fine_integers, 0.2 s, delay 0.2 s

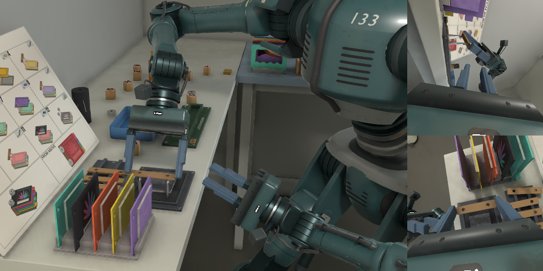R 438 -116 72, 36 44 -82, 79 -61 1, 89. L 335 -64 57, 58 -74 35, -32 19 93, 24. Base. Camera 753 637 517, -45 -79 -42, -87 48 2
43815,-11617,7156,-24989,-12287,-7832,8876,33518,-6393,5718,11983,3272,6938,2432,0,0,0

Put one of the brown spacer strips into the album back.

43818,-11607,5764,-24986,-12289,-7845,8600,33511,-6399,5711,11984,3268,6938,2432,-9,0,2
